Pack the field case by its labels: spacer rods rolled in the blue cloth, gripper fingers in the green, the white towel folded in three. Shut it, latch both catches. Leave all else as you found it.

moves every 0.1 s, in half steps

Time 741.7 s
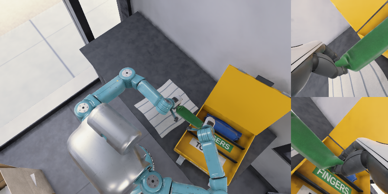C567 R572789326500600500560500580000t516535626i521549625m506549626e566751233 L531789358500600500434500424000t517462625i521447626m506454625e462752389

B500498501
B500497500
B499497500
B499497500
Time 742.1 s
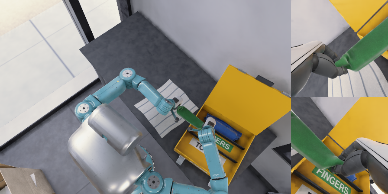C567 R573789325500600500560500580000t516535626i521549625m506549626e567751233 L532789357500600500435500424000t517462625i521447626m506454625e463752388

B500497500
B500496500
B499496501
B499496501
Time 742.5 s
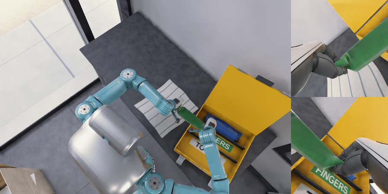C567 R574790324500600500559500580000t516535626i521549625m506549626e568751231 L533789356500600500435500424000t517462625i521447626m506454625e463752387

B499496500
B499495500
B500495500
B500495500
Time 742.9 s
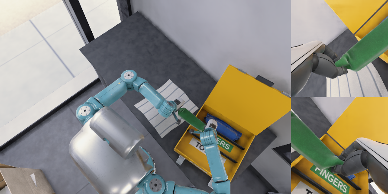C567 R575789322500600500559500580000t516535626i521549625m506549626e569751230 L534789354500600500435500424000t517462625i521447626m506454625e465752385

B499495501
B499495501
B499495500
B499495500
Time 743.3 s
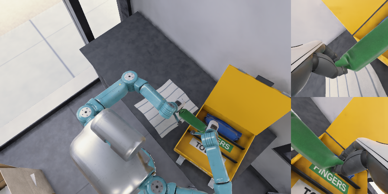C567 R576789320500600500559500581000t516535626i521549625m506549626e571751228 L535789352500600500435500424000t517462625i521447626m506454625e466752384

B499495501
B500495501
B500494500
B499494500
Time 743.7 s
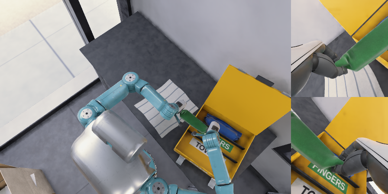C567 R577789319500600500559500581000t516535626i521549625m506549626e572751226 L536789351500600500435500424000t517462625i521447626m506454625e467752382

B499495500
B499496501
B499496501
B499495500
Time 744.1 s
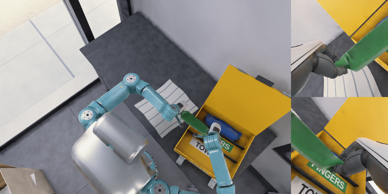C567 R578789317500600500559500581000t516535626i521549625m506549626e573751225 L537789349500600500435500424000t517462625i521447626m506454625e468752380

B500495500
B500496500
B499497500
B499497501
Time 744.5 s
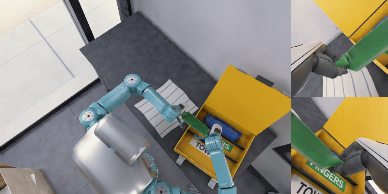C567 R580789316500600500559500581000t516535626i521549625m506549626e575751223 L539789348500600500435500424000t517462625i521447626m506454625e469752379

B500496501
B500497500
B500497500
hold
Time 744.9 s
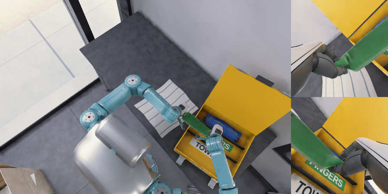C567 R580789315500600500559500581000t516535626i521549625m506549626e576751222 L540789347500600500435500424000t517462625i521447626m506454625e470752377

B499498500
hold
B500499500
hold
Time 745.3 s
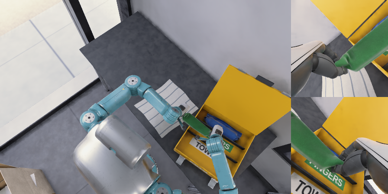C567 R581789314500600500559500581000t516535626i521549625m506549626e576751222 L540789346500600500435500424000t517462625i521447626m506454625e470752377

B500499500
hold
hold
hold
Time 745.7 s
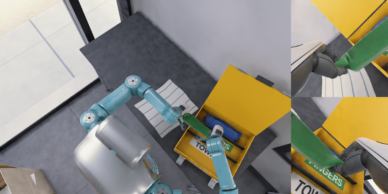C567 R581789314500600500559500581000t516535626i521549625m506549626e576751222 L540789346500600500435500424000t517462625i521447626m506454625e471752377

B500499500
B500498500
B499498501
B499498501
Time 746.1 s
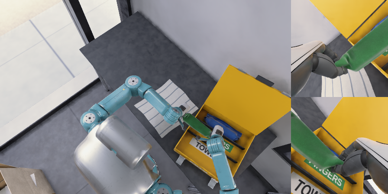C567 R581789313500600500559500581000t516535626i521549625m506549626e576751221 L540789345500600500435500424000t517462625i521447626m506454625e471752376

B500497500
B500497500
B500497500
B499497500
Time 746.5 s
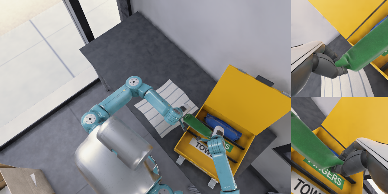C567 R582789313500600500559500581000t516535626i521549625m506549626e577751220 L541789344500600500435500424000t517462625i521447626m506454625e472752375

B499496500
B499496501
B500496501
B500496500
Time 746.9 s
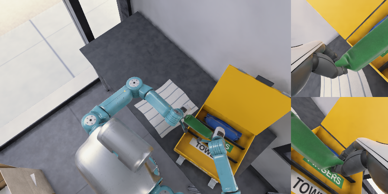C567 R583789311500600500559500581000t516535626i521549625m506549626e578751219 L542789343500600500435500424000t517462625i521447626m506454625e472752374

B499495500
B499495500
B499495500
B499495501
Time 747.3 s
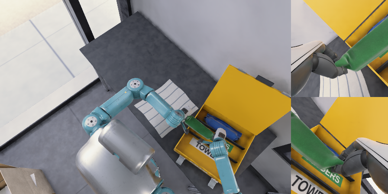C567 R584789309500600500559500581000t516535626i521549625m506549626e580751217 L543789341500600500435500424000t517462625i521447626m506454625e474752372

B499495501
B500495500
B500495500
B499495501
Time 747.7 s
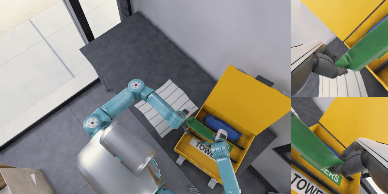C567 R585789308500600500559500581000t516535626i521549625m506549626e581751216 L544789340500600500436500424000t517462625i521447626m506454625e475752370

B499494501
B499494500
B499495500
B499496500
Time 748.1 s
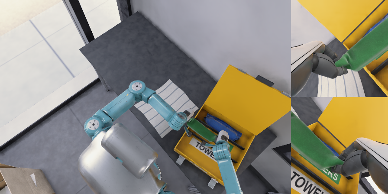C567 R587789306500600500558500581000t516535626i521549625m506549626e583751214 L546789338500600500436500423000t517462625i521447626m506454625e476752368

B500496501
B500495501
B499495500
B499496500
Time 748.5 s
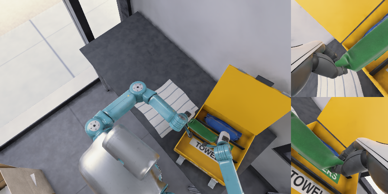C567 R588790305500600500558500581000t516535626i521549625m506549626e584751212 L547789336500600500436500423000t517462625i521447626m506454625e477752367

B499496500
B500496500
B500497500
B500497501
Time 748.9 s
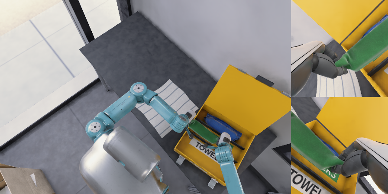C567 R589789304500600500558500581000t516535626i521549625m506549626e585751211 L548789335500600500436500423000t517462625i521447626m506454625e478752365

B499497501
B499498500
B500498500
hold
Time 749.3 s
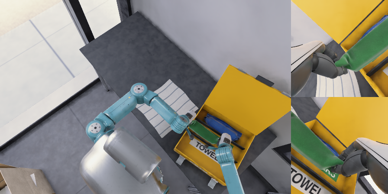C567 R590789303500600500558500581000t516535626i521549625m506549626e586751210 L548789334500600500436500423000t517462625i521447626m506454625e479752365

B500499500
B499499500
hold
hold
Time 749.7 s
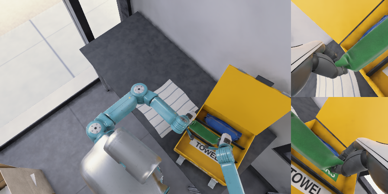C567 R590789302500600500558500581000t516535626i521549625m506549626e586751210 L549789334500600500436500423000t517462625i521447626m506454625e479752364

hold
B500499500
hold
B500498500
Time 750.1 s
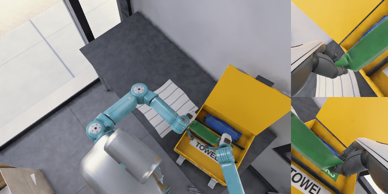C567 R590789302500600500558500581000t516535626i521549625m506549626e586751210 L549789334500600500436500423000t517462625i521447626m506454625e479752364

hold
B500498500
B500497500
B500497500
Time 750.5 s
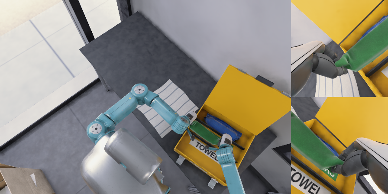C567 R591789302500600500558500581000t516535626i521549625m506549626e587751209 L549789333500600500436500423000t517462625i521447626m506454625e480752363

B499497500
B499497501
B499496501
B500496500
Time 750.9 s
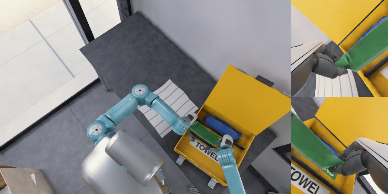C567 R591789301500600500558500582000t516535626i521549625m506549626e588751208 L550789332500600500436500423000t517462625i521447626m506454625e480752362

B500496500
B499496500
B499495501
B499495501
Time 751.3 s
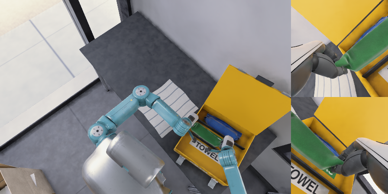C567 R593789299500600500558500582000t516535626i521549625m506549626e589751207 L551789330500600500436500423000t517462625i521447626m506454625e482752360

B499495500
B500495500
B500495500
B499495501
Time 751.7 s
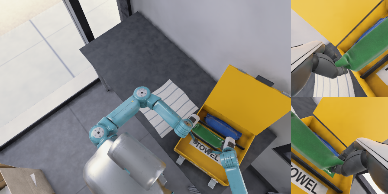C567 R594789297500600500558500582000t516535626i521549625m506549626e591751205 L553789329500600500436500423000t517462625i521447626m506454625e483752359

B499495501
B499495500
B499495500
B499495500
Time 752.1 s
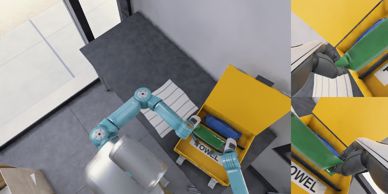C567 R595789296500600500558500582000t516535626i521549625m506549626e592751203 L554789327500600500436500423000t517462625i521447626m506454625e484752357

B499495501
B500495501
B500495500
B499495500
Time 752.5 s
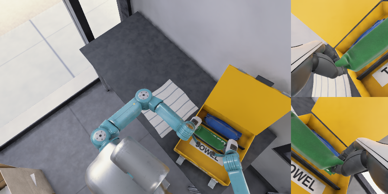C567 R597789294500600500558500582000t516535626i521549625m506549626e593751202 L555789325500600500436500423000t517462625i521447626m506454625e485752355

B499495500
B499496501
B499496501
B500496500
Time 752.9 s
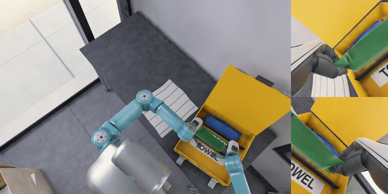C567 R598789293500600500557500582000t516535626i521549625m506549626e595751200 L556789324500600500437500423000t517462625i521447626m506454625e486752353

B500497500
B500497500
B499497500
B499497500
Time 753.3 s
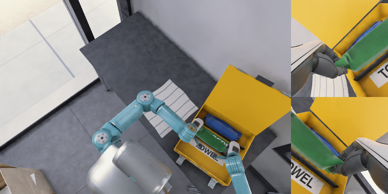C567 R599789292500600500557500582000t516535626i521549625m506549626e596751199 L557789323500600500437500423000t517462625i521447626m506454625e487752352

hold
B500498500
hold
B500499501
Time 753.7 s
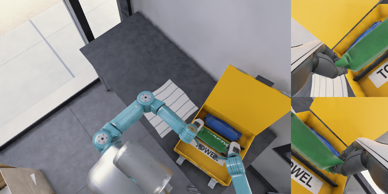C567 R599789291500600500557500582000t516535626i521549625m506549626e596751199 L558789322500600500437500423000t517462625i521447626m506454625e488752352

hold
hold
B500499500
hold
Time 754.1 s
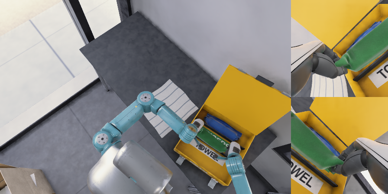C567 R599789291500600500557500582000t516535626i521549625m506549626e596751199 L558789322500600500437500423000t517462625i521447626m506454625e488752352

B500498500
B500498500
B499497500
B499497500
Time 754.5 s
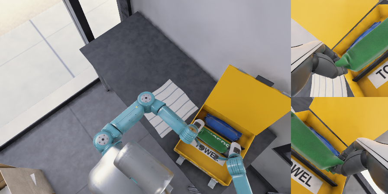C567 R600789290500600500557500582000t516535626i521549625m506549626e597751198 L558789322500600500437500423000t517462625i521447626m506454625e488752351

B499496500
B500496500
B500495500
B499495501
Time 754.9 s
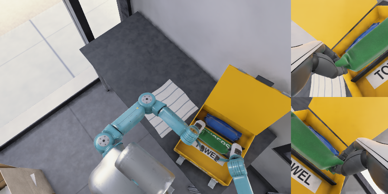C567 R601789289500600500557500582000t516535626i521549625m506549626e598751196 L560789320500600500437500423000t517462625i521447626m506454625e490752349

B499495501
B499495500
B499495500
B499496501
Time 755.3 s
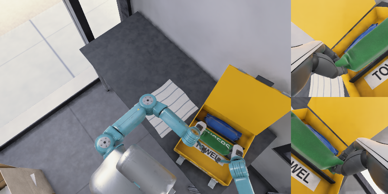C567 R602789287500600500557500582000t516535626i521549625m506549626e599751195 L561789318500600500437500422000t517462625i521447626m506454625e491752347

B500496501
B500496500
B500496500
hold
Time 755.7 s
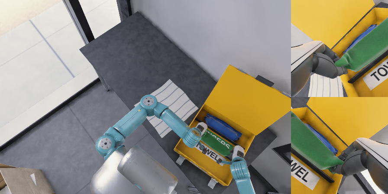C567 R604789286500600500557500582000t516535626i521549625m506549626e601751194 L562789317500600500437500422000t517462625i521447626m506454625e492752346

B499498500
hold
hold
hold
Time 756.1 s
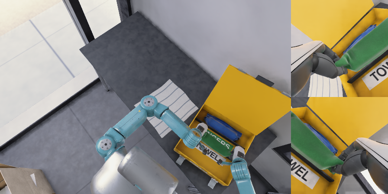C567 R604789285500600500557500582000t516535626i521549625m506549626e601751193 L562789316500600500437500422000t517462625i521447626m506454625e492752346

hold
hold
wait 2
R500500500 L500500500
R500504500 L500504500
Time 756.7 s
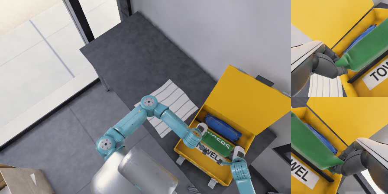C567 R604789285500600500557500582000t516535626i521549625m506549626e601751193 L562789316500600500437500422000t517462625i521447626m506454625e492752346

R500510498 L502510498e500496500
R502512498 L502512500e500494502
R502512498 L500510500e500494502
R502512498 L500510498e500496500
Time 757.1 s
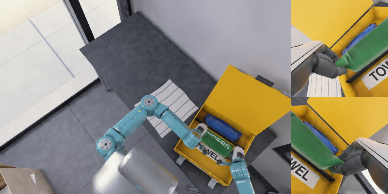C567 R604792285500600500557500582000t516535626i521549625m506549626e601752193 L562792316500600500437500422000t517462625i521447626m506454625e492752346

R500510498 L502510498e500496500
R500510498 L502510500e500498500
R500510500 L502512500
R502510500 L500510500
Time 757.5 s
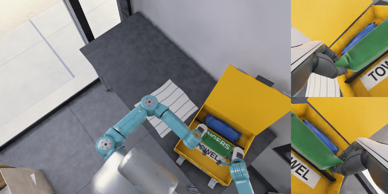C567 R604794285500600500557500582000t516535626i521549625m506549626e601753192 L563794316500600500437500422000t517462625i521447626m506454625e492751346

R502512498 L500510498
R502512498 L502512498
R500510500 L502512498
R500510500 L500510500
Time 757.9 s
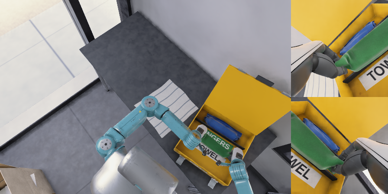C567 R604797285500600500557500582000t516535626i521549625m506549626e600754192 L563797316500600500437500422000t517462625i521447626m506454625e492753345

R500510500 L500510500
R502512498 L502512500
R502512498 L502512500
R504510500 L502510500
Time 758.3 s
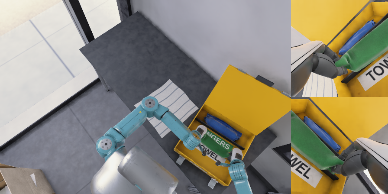C567 R605799284500600500557500582000t516535626i521549625m506549626e600754191 L563799316500600500437500422000t517462625i521447626m506454625e492754345

R504510502 L502510502
R502510502 L502510502
R502510502500502500500 L504510502
R502510500 L504510502
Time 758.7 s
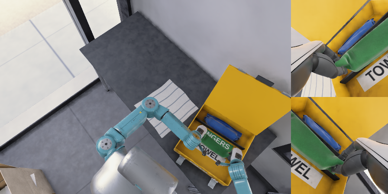C567 R605802285500600500558500582000t516535626i521549625m506549626e600755192 L564802316500600500437500422000t517462625i521447626m506454625e492755345

R504510502 L504510502
R504510504 L504508504
R504508506 L504508506
R506508506 L504508506
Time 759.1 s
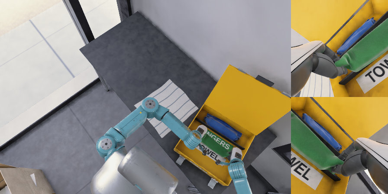C567 R606804286500600500558500582000t516535626i521549625m506549626e600756193 L565804317500600500437500422000t517462625i521447626m506454625e492757345

R506508506 L504508506
R504508504 L504508506
R504508504 L504508506
R504508506 L504508506
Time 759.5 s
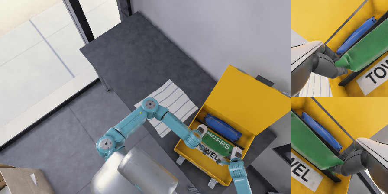C567 R607806287500600500558500582000t516535626i521549625m506549626e600757194 L566806318500600500437500422000t517462625i521447626m506454625e492757345

R506508506 L506508506
R506506506 L506508506
R506506506 L506508506
R506508506 L504508506
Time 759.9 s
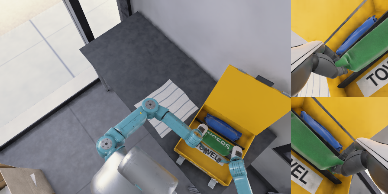C567 R608807289500600500558500582000t516535626i521549625m506549626e600758195 L567807320500600500437500422000t517462625i521447626m506454625e492758344

R506508506 L504506506
R504506508 L506506508
R506506508 L506506508
R506506506 L506506506
